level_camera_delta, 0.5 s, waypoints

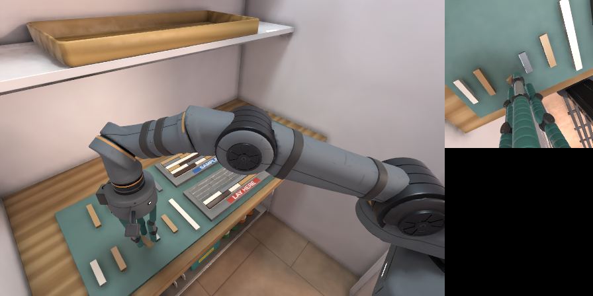R -182 549 322, 0 100 -1, 51 1 86, 24. Camera 612, 2 61 79, 100 -4 0

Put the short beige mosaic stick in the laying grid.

R565489575492435498495
